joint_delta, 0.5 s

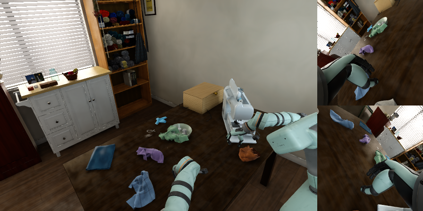R joints 94 70 -46 126 103 -99 83, 530 -120 162, 0 0 -100, 91 42 0, 30, tips 13 18 105, 18 60 105, 3 60 105. L joints 92 100 -56 129 101 -76 72, 529 270 151, 0 0 -100, -99 16 0, 19, tips 12 -23 104, 18 -55 106, 3 -55 105. Torso joints 78. Base. Camera 84 600 845, 77 -44 -47, -54 -84 -8

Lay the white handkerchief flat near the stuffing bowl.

R499500500500500500499501t500500500i500501500m500500500 L508489484560459398723501t500500500i500500500m500500500 B500500500
